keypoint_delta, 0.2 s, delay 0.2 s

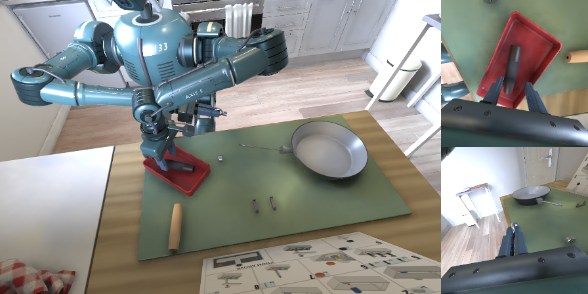R -35 491 526, 96 27 -5, -5 -2 -100, 5. L -180 522 360, -1 100 -1, -30 -1 -95, 46. Base. Camera 1415, -3 79 61, 100 4 0

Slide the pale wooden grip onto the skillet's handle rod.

R500500500500500495500500504 L510478441479500511521499489
